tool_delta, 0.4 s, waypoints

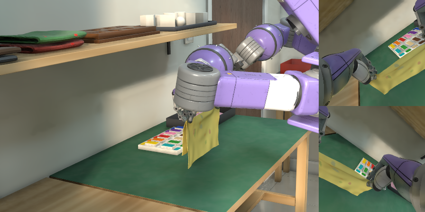R 167 364 1541, -9 99 5, -85 -10 52, 0, tips 15 31 124, 23 44 124, 6 44 124, -10 43 56. L 67 364 1375, -9 99 5, 85 10 -51, 0, tips 15 -34 123, 23 -45 124, 6 -44 124, -10 -43 56. Base. Camera 544, -1 23 97, 100 3 0

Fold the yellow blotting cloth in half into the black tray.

R500500500t506542478i493483490m497482487r500499501 L500501500500500500500t506460478i493518490m497517488r500501501 B500438500
